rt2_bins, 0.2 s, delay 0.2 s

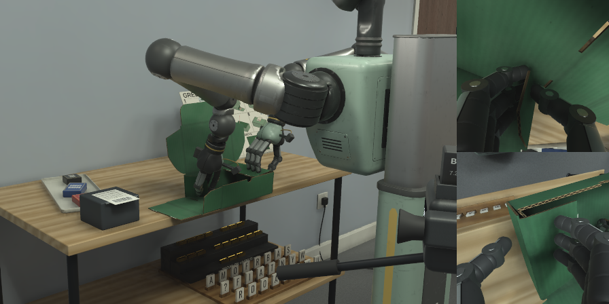R 461 -68 837, 5 34 -94, 8 94 34, 51, tips 0 -35 145, 23 34 147, 0 34 147, -23 33 147. L 525 138 787, 36 5 -93, -41 90 -11, 0, tips 0 5 143, 23 -13 146, 0 -10 147, -23 -8 147. Base. Camera -769 1263 1302, 70 -68 -22, -69 -72 1

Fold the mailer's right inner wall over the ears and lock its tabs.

0 122 128 128 128 127 98 154 128 128 128 128 128 128 128 128 128 128 128 128 128 128 128 128 128 128 255 128 128 128 128 128 128 128 128 128 128 128 128 128 128 128
